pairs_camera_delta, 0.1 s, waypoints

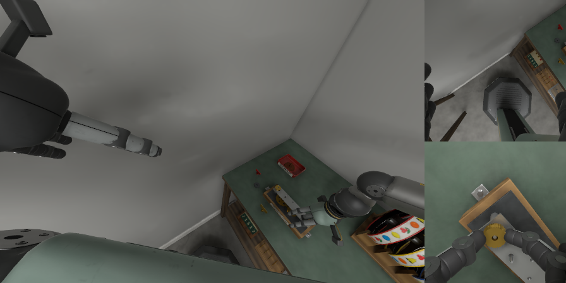R 410 332 588, 0 67 74, -100 -7 6, 17, tips 0 -19 144, 23 82 144, 0 16 145, -23 78 145. L -163 3 211, 6 30 95, 99 11 -10, 126, tips 0 76 145, 23 -74 147, 0 -74 147, -23 -74 147. Base. Camera 752, 0 -67 -74

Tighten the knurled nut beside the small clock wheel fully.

R: position x=+1 y=+0 z=+0 rotation rx=+0.0 ry=+5.5 rz=+6.1 grip=-14 thumb thumb_x=+0 thumb_y=+15 thumb_z=-6 index index_x=+0 index_y=+0 index_z=+0 middle middle_x=+0 middle_y=-23 middle_z=-11 ring ring_x=+0 ring_y=+0 ring_z=+0 | L: position x=+0 y=+0 z=+0 rotation rx=-0.7 ry=+0.2 rz=+0.0 | base forward=+0 left=+0 turn_left=+0.0
